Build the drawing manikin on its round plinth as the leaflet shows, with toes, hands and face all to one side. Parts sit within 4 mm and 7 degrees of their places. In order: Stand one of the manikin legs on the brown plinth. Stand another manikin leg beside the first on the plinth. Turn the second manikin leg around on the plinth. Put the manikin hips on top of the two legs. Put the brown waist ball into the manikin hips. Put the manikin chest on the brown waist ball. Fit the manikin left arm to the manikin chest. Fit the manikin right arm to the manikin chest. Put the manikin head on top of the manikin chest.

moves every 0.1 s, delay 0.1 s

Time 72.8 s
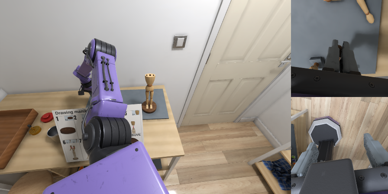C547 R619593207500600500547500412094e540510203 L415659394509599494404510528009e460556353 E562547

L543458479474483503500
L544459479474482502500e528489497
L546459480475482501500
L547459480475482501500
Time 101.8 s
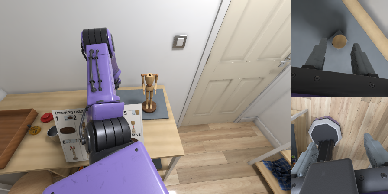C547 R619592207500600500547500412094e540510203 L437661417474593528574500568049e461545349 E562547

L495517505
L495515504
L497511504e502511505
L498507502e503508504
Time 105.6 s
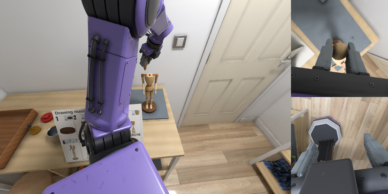C547 R619593207500600500547500412094e540510204 L500590394471591530573501568029e492509304 E562547

L522508482497503496500
L511506491
L505503497
hold
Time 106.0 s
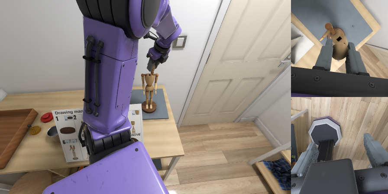C547 R619592207500600500547500412094e540510203 L508593387476593528575500566029e491508301 E562547

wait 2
L498500501
L496501504
L494502507
L493502508500500501500
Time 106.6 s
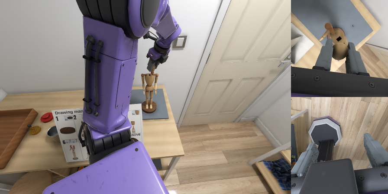C547 R619592207500600500547500412094e540510204 L508593388476593528575500566029e491508302 E562547

L493502508
L495502506
L497503503
L498504501
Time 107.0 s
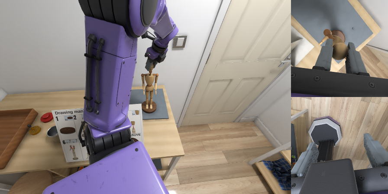C547 R619592207500600500547500412094e540510203 L505594391475593528575500566029e491508304 E562547

L499506500
L500507499
L500507499
L500507500
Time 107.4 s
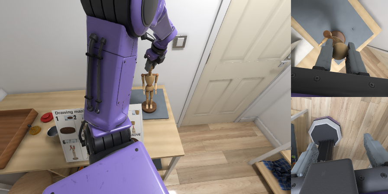C547 R619592207500600500547500412094e540510203 L505596391475593528575500566029e491509305 E562547

L500508500
L500508500
hold
hold
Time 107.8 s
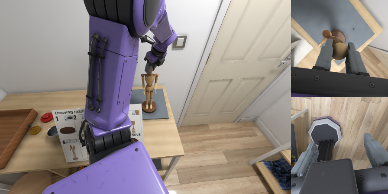C547 R619592207500600500547500412094e540510203 L505599391475593528575500566029e492509306 E562547

hold
L500501500500500500516
hold
hold
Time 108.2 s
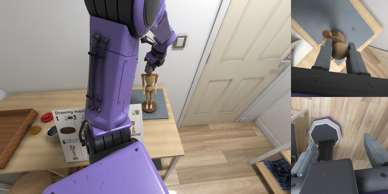C547 R619592207500600500547500412094e540510204 L505599391475593528575500566045e492509306 E562547

hold
L500498499
L501494498
L504486495
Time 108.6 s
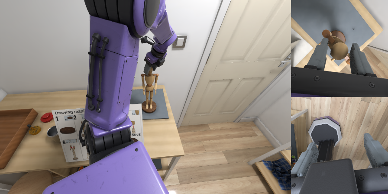C547 R619592207500600500547500412094e540510203 L505599391475593528575500566045e492509306 E562547

L506476493e500496485
L507470493500499501500
L505469495500496504500
L498470506501493508500
